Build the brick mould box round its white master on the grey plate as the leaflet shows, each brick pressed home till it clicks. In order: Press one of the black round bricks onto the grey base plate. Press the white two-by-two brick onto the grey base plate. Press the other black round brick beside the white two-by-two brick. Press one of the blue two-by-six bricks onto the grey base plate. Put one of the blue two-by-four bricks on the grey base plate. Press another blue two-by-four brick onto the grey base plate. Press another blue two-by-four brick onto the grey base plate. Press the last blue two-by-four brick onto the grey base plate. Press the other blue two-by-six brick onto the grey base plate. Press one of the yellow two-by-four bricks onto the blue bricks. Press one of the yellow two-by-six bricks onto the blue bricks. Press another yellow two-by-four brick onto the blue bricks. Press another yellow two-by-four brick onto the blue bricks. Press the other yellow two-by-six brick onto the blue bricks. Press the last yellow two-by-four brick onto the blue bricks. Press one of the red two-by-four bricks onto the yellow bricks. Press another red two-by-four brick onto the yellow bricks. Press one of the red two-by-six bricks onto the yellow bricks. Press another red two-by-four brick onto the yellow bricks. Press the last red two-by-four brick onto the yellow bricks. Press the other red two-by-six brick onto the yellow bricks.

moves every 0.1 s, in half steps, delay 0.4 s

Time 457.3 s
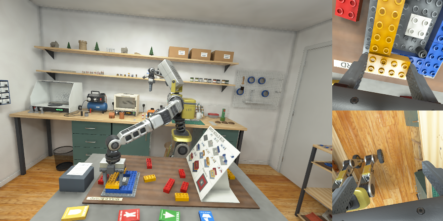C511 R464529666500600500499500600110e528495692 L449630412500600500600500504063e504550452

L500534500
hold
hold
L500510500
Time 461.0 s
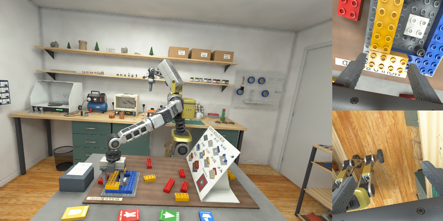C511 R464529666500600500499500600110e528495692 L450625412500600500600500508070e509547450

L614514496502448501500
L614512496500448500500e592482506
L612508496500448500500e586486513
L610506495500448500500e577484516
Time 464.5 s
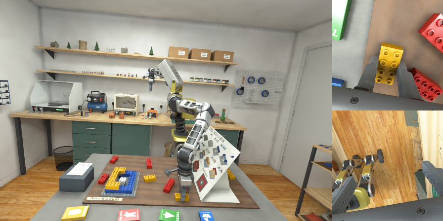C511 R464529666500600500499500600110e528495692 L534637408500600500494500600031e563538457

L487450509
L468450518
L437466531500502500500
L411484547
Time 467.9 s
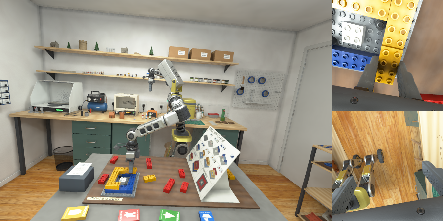C511 R464529666500600500499500600110e528495692 L464630445499600500496500600031e528542447

L502526501
hold
hold
L502516501
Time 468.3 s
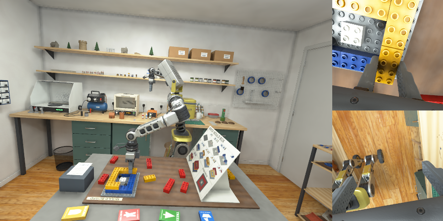C511 R464529667500600500499500600110e528495692 L464631445500600500496500600031e527542448

L502508501
L500504500
L500502500501500498510
L500502500501500498507
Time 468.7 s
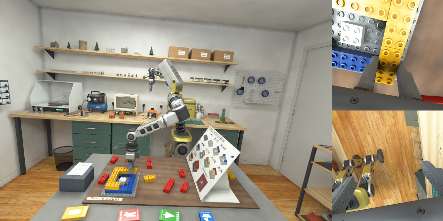C511 R464529667500600500499500600110e528496692 L464631445499600499496501600031e527542447

L500502500500500500500
hold
hold
hold
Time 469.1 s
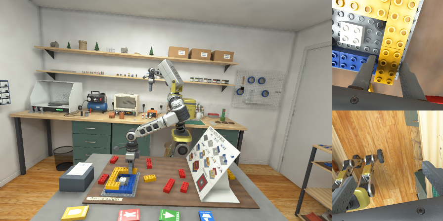C511 R464529666500600500499500600110e528496692 L464631445500600500496500600038e527542448

L500478500
L502452501500498500500
L511426497499488502500
L527410493501478504515e563480504
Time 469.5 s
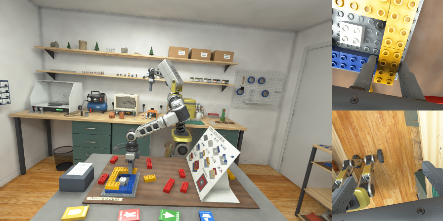C511 R464529666500600500499500600110e528495692 L464631445500600500496500600038e528542447

L553412484503472509500
L575422478506470514500
L587430474508468517500
L590432472506468516500
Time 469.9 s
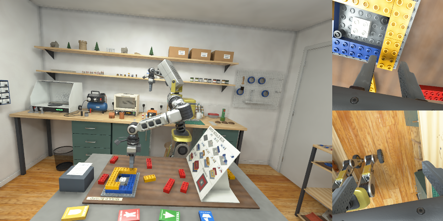C511 R464529666500600500499500600110e528495692 L467616444498600499487500599040e536538448

L586428471500468513500e601482555
L582420470498466508500e582488553
L576414468498464499500e558482544
L570412467496464493500e534474533
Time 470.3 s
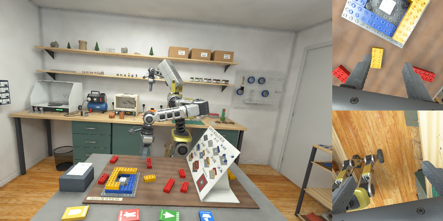C511 R464529666500600500499500600110e528495692 L485599438485599502464493593053e561532456

L567416465495462482500e509464517
L565422463493460473500
L559438461496460463500
L555454462497460460500
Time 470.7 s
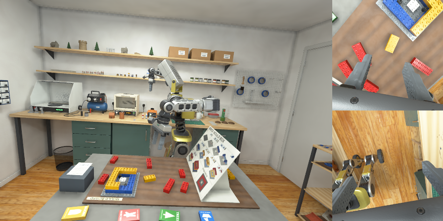C511 R464529666500600500499500600110e528496692 L502580431484599495441495580053e575528466

L547464468499464466500
L540466476500472477500
L529476486500482487500
L517486492499492496500
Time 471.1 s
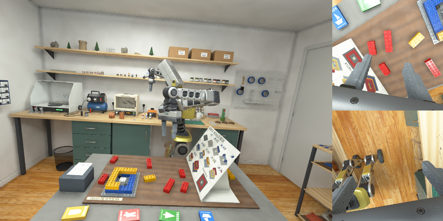C511 R464529666500600500499500600110e528495692 L516566423512599490420515558053e570517466

hold
hold
L500500500
hold
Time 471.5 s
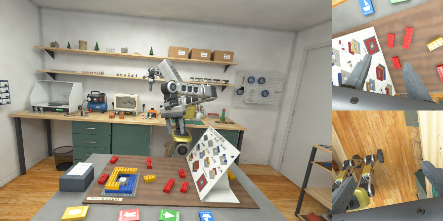C511 R464529666500600500499500600110e528495692 L522560419524597493414524546053e567513466

B499500500
B494500501
B485500501
L502500501500498500500 B474500502
B464500503
L504500499500500500500 B455500504
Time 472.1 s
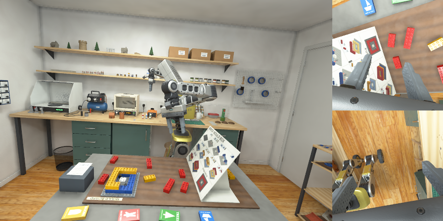C511 R464529666500600500499500600110e529495692 L523560419524597493414524546053e568513466

B448500505
L502500501 B442500505
B438499506
B436499506
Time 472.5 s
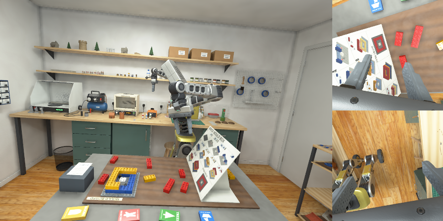C511 R476529666500600500498500600110e543495692 L537560419524597494414525544053e584512466

B435500506
B435500506
B438500505
B443500505
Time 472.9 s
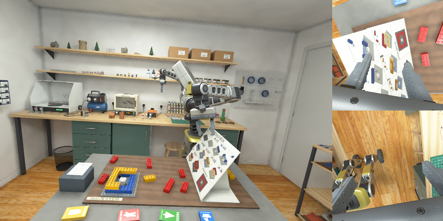C511 R501529665500600500496500600110e568495693 L566560420525597494413525543053e613512468

B449499505
B456499504
B464500503
B474500502
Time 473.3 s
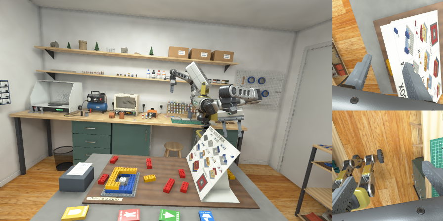C511 R529528665500600500495500600110e594495694 L597560421524597494412525542053e643512469

B485500501
hold
hold
hold
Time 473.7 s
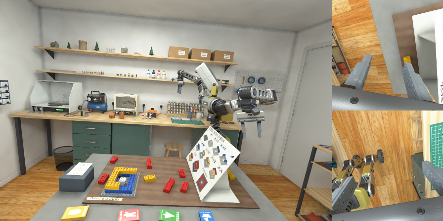C511 R546529666500600500493500600110e609495695 L618560422524597495412524541053e661512471

hold
hold
hold
hold
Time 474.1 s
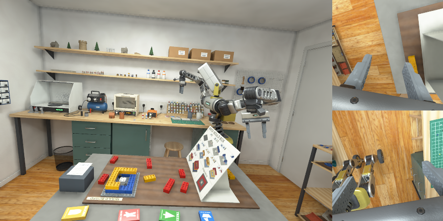C511 R548529666500600500493500600110e610495695 L620560422525597495412525541053e662512471

L499518510501496502500
L500538521503490503500
L505564526508482502500
L511586526510474503500
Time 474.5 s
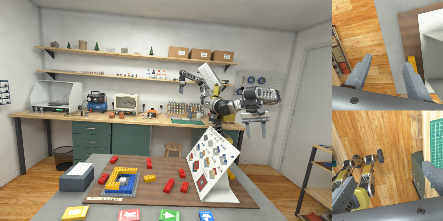C511 R548529666500600500493500600110e610495695 L620560422525597495412525541053e662512471

L519602520509476505500
L525610514507480506500e516530501
L522614517505482506500e518534501
L515612527502486507500e516530503
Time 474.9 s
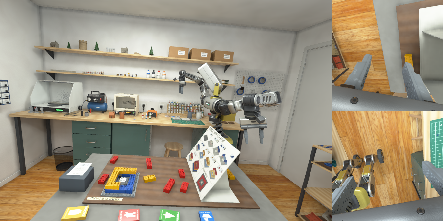C511 R548529666500600500493500600110e610495695 L621574428523597503407521529053e664515471

L506604542497486510500e520524510
L497594560495484511500e523518515
L481576578493484510500e522510517
L469558591491484510500e518502516
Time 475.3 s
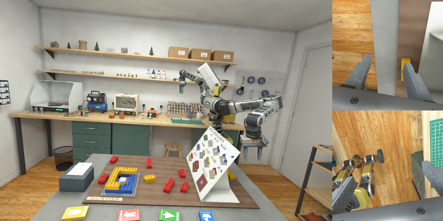C511 R548529666500600500493500600110e610495695 L626599432518598509403516517053e668522472

L463546596490484512500e511504512
L460542593490484512500e504506501
L466540571493486508500e497516491
L478538548496488507500
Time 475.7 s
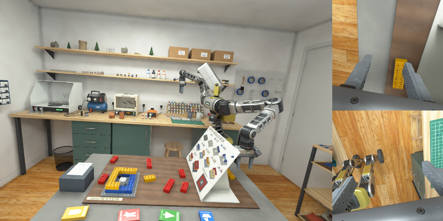C511 R548529666500600500493500600110e610495695 L622617449509599505400509504053e672525475

L489530522498490506500
L496518507499494502500
L500508500
hold
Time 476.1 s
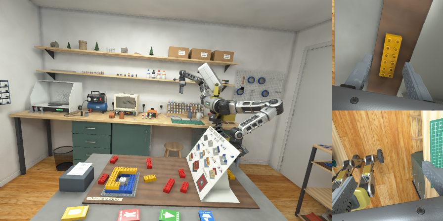C511 R548529666500600500493500600110e610495695 L615626465501600500400501493053e672528474

hold
hold
L501516498
L501532498
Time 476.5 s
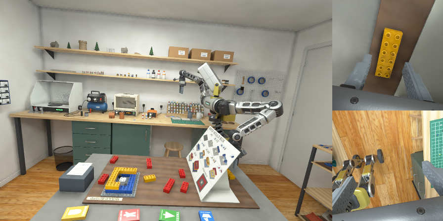C511 R548529666500600500493500600110e610495695 L615628466500600500400500491053e671529473

L501536498
L500532500500498500500
L500522500
L500512500
L500506500
